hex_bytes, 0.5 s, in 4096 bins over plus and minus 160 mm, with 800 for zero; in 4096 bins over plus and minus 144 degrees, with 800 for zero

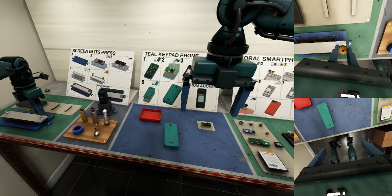R 154 191 266, 0 100 0, 98 0 -18, 110. L -480 351 466, 0 100 1, 89 0 -46, 25. Base. Camera 418, 0 52 86, 100 0 0

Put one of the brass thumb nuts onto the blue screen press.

8008008008008008000007B77F9874800800800DB8800800800
